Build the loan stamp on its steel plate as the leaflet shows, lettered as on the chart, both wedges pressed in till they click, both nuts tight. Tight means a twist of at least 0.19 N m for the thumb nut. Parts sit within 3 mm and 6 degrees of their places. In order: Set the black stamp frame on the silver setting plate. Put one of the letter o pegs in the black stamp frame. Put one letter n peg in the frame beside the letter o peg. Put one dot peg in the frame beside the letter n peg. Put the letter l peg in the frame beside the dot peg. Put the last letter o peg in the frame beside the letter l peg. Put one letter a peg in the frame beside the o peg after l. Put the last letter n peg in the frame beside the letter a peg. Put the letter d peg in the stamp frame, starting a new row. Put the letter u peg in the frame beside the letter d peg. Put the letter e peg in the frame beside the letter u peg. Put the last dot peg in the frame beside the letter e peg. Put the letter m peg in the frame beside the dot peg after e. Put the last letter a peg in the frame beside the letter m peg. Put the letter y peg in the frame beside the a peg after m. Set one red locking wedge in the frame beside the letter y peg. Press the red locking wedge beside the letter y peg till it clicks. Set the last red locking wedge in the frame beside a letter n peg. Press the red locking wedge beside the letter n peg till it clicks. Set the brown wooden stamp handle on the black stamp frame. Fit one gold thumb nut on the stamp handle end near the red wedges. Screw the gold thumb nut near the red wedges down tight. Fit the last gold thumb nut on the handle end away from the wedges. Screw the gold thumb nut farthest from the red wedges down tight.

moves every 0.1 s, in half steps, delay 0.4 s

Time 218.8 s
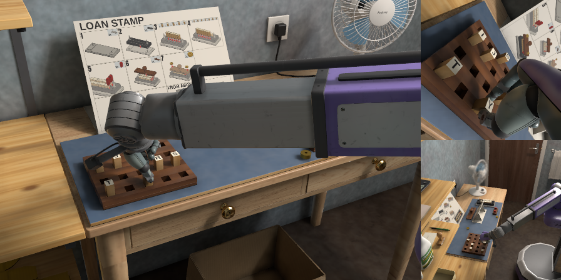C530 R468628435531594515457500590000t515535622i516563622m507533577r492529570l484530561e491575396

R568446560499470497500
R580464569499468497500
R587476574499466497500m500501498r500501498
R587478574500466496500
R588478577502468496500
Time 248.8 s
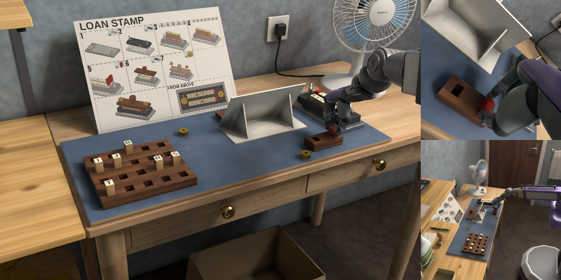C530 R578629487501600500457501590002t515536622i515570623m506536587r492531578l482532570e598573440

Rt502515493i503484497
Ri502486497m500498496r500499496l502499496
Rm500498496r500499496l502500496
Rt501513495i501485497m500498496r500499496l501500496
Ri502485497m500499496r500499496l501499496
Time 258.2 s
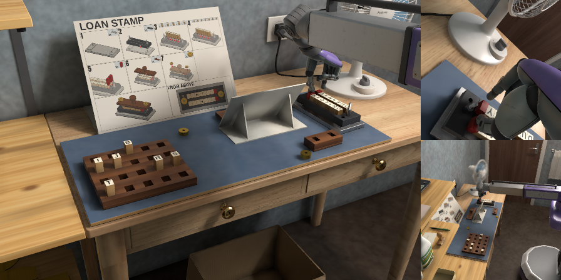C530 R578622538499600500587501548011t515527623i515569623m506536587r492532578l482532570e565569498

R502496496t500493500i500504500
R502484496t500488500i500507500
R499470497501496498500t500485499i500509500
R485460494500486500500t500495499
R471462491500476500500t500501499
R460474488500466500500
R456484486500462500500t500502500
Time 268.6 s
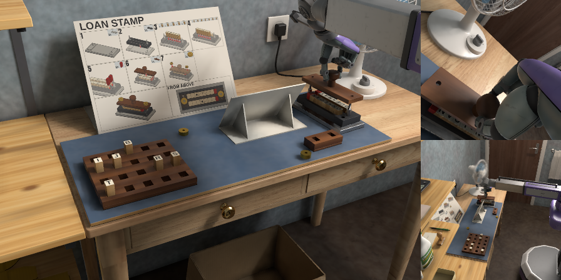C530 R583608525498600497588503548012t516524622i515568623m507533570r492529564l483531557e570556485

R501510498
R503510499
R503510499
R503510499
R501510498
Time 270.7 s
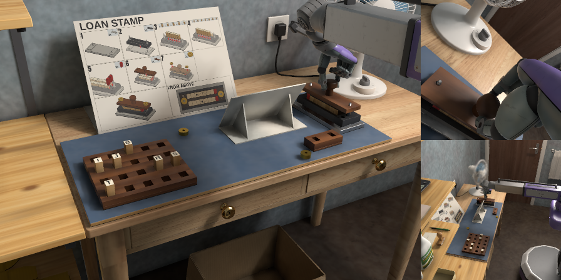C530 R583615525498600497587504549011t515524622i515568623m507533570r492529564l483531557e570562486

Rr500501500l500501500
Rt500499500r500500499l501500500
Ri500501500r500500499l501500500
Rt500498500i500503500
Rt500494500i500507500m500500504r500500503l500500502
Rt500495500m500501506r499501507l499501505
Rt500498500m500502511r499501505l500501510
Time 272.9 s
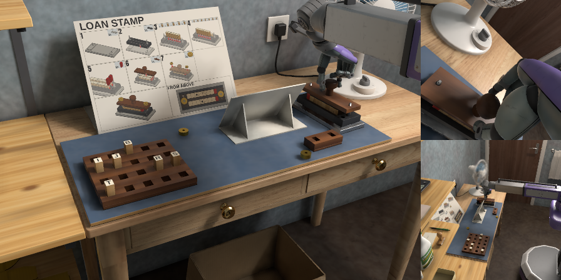C530 R583615525498600497587504549024t515517622i515577623m506536586r491531578l482532570e570562486

hold
R501496498
R501492498
R501486498
R503474499
R503464499
R503454499
R501454498
R501468498
hold
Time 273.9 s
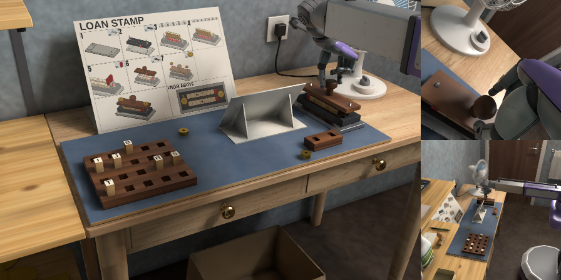C530 R583612525498600497587504549024t515518622i515577623m506536586r491531578l482532570e570559486

hold
R503498499
hold
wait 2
B508503500
B521508500
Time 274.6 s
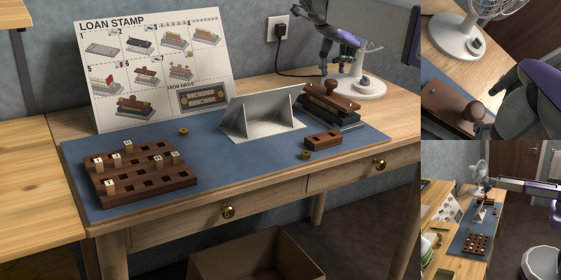C530 R583605525498600497587504549024t515518622i515577623m506536586r491531578l482532570e570553486

R497502503498500499500 B533513500
B539516500
B536514500
B526510500
B512505500
hold
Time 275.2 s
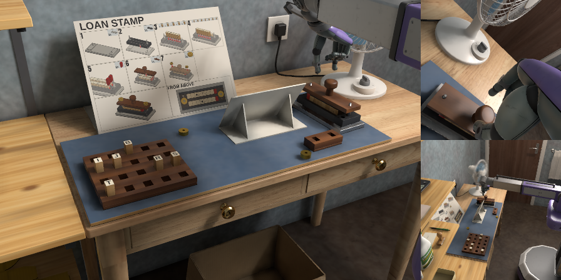C530 R578604531497600497587504549024t515518622i515577623m506536587r491531578l482532570e565553492

hold
hold
hold
hold
hold
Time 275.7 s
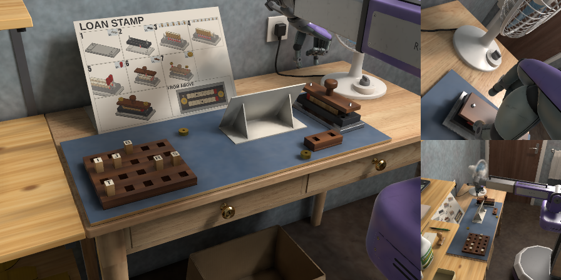C530 R569604539498600496587504548024t515518622i515577623m506536587r491531578l482532570e556552500

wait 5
R495498496500498500500
R468500483500484500500
R440504467502470501500
R422504458502460501500
R417504454502458501500
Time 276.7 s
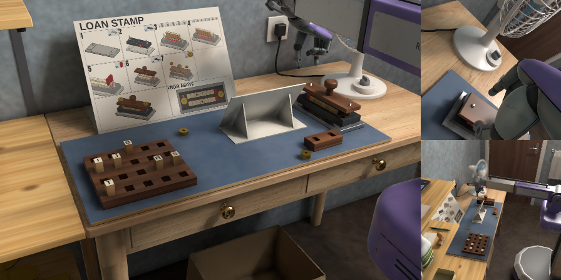C530 R569605539498600496587504549024t515518622i515577623m506536587r491531578l482532570e556553501

R417504455502458501500
R418506456502460501500
R418506456501460503500
R418504456501460503500
R418504456501460503500
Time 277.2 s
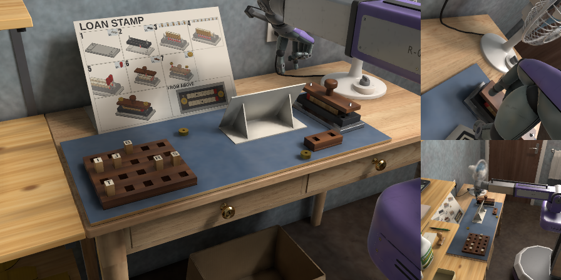C530 R553606531499600497571503571024t515518622i515577623m506536587r491531578l482532570e548554489

R418504456501460503500
R418506456502458501500
R420508457500458500500
R420514457499458502500
R422518458501460503500
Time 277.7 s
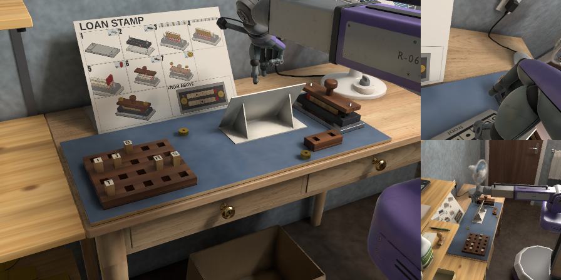C530 R532608520500600498542502591024t515518622i515577623m506536587r491531578l482532570e538555475

R422526458501460503500
R424530458501460503500
R425532461501460503500
R425534461501458503500
R427538462499458502500
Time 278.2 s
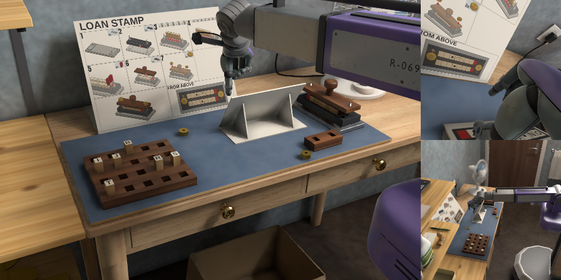C530 R511611510501600499507501600024t515518622i515577623m506536587r491531578l482532570e528558463

R431538463499460502500
R440544467501466503500
R452546474501472503500
R474534485499482502500
R493514495499492502500
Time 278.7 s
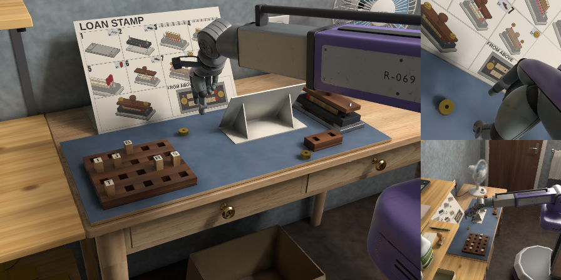C530 R490622499501600499469501595024t515518622i515577623m506536587r491531578l482532570e518567456

hold
hold
hold
hold
hold
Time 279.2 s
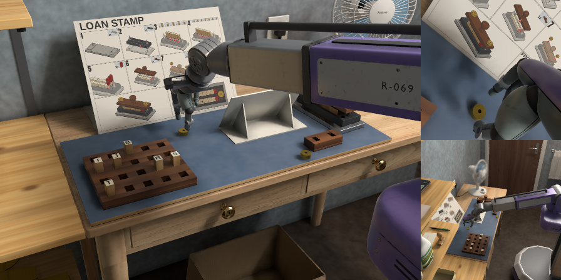C530 R483628496500600500456500590024t515518622i515577623m506536587r491531578l482532570e516573454

R502498501
hold
R502498501
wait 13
R503506499500508500500t500503500i500504500
R504516500500516500500t500505500i500501500
R504522500500518500500i500497500
R504522502502516501500t500503500i500493500
R502520501502510501500i500495500
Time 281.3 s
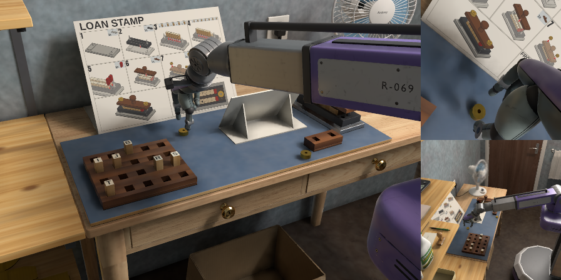C530 R483628496500600500456500590024t515518622i515577623m506536587r491531578l482532570e516573455

R501518498500504500500t500500499i500495500
R501512498t500501500i500498500
hold
hold
hold
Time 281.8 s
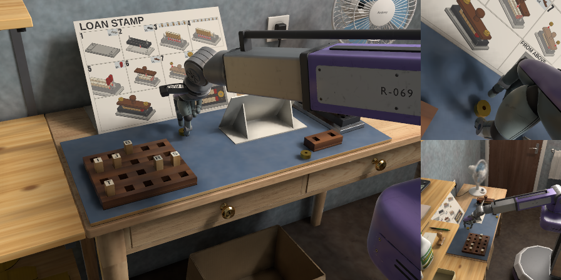C530 R484634496500600500468500595017t515522622i515574623m506536587r491531578l482532570e514578453

hold
Rt500503500i501492499
R503498499t500505500i501491499
hold
Rt500504500i500499500
Rt500502499i500501500
Rt500507498i500496499m500499498r500499497l501500498
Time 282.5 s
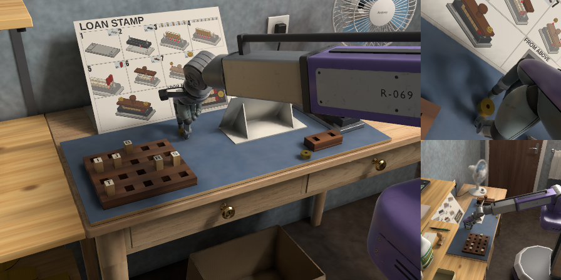C530 R484635496500600500468500595014t515524622i515570623m506536587r491531578l482532570e513579453

Rt501511496i501489498m500498496r500499496l501499496
Rt501511496i502488497m500498496r500499496l502499496
Rt501511497i502488498m500498496r500499496l502499496
Rt501512497i502487497m500498496r500499496l501500496
Rm500499496r500499496l501499496
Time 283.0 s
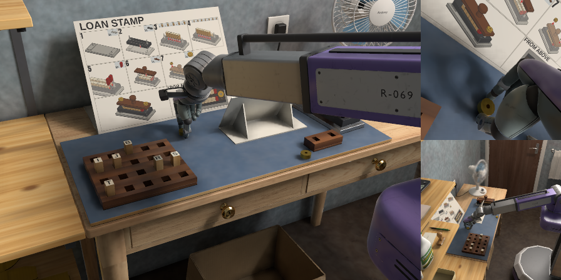C530 R484636496500600500468500595007t515529622i515565622m506536586r492531577l482532569e513579453

Rm500499496r500499496l501499496
Ri501488497m500499496r500499496l501500496
R504492500m500499496r500499496l500500497
R511464505500496500500m500499496r500499496
R524434510500490500500m500499496r500500496l500500498
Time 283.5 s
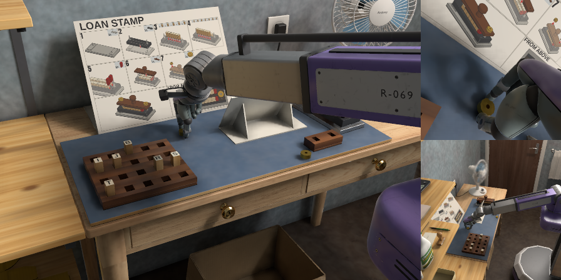C530 R484636496500600500468500595005t515529622i516564622m507533578r492529571l484530561e513580453

R549422522500480500500
R572426536500472500500m500500497r500500497
R588434544500466500500
R592438544500466500500
R596444545500466500500
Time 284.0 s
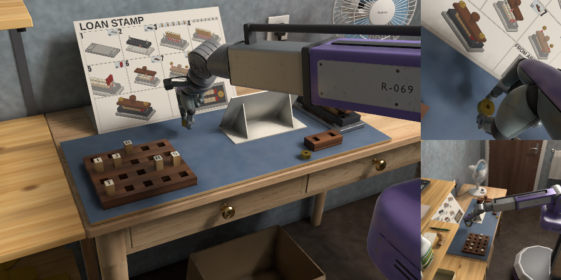C530 R487627498500600500463500593004t515529622i516564622m507532573r492528566l483530557e516574454

R599454549500466500500
R605470551500464500500
R606484552500464500500
R606494552500466500500
R606498554500466500500
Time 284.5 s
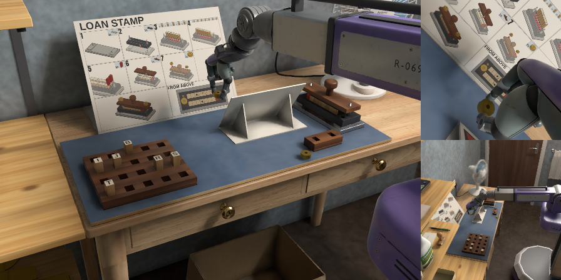C530 R508612508500600500439500579004t515529622i516564622m507532571r492528565l483531556e538561465

R606500552500466500500
R606500552500466500500
R608498552500466500500
R606498552500466500500
R605498551500466500500
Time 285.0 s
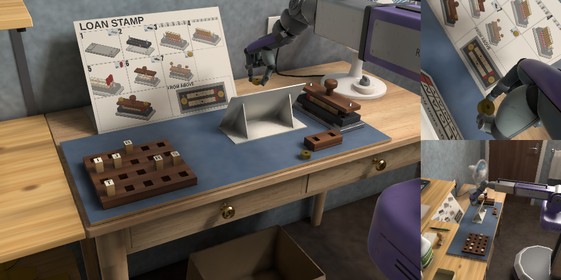C530 R534610522500600500418500557004t515529622i516564622m507532571r492528565l483531556e564558483

R605500551501466498500
R595504547501468498500
R579506539498474499500
R549504522498484499500
hold
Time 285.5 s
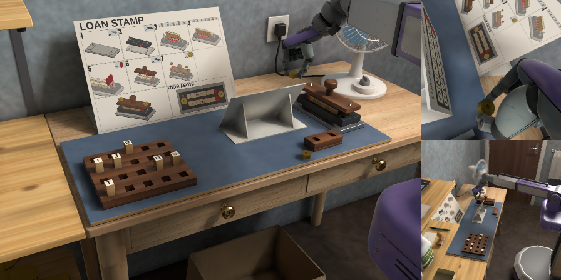C530 R560610535499600500405499531004t515529622i516564622m507532571r492528565l483531556e589558502

hold
hold
hold
hold
hold
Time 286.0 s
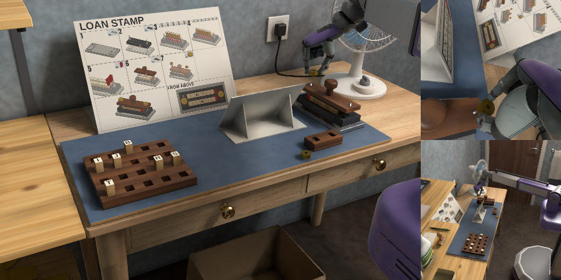C530 R574611541500600500401500515004t515529622i516564622m507532571r492528565l483531556e603559516

R499498497
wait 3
R499506497
R498516499
R498522499
R500518500
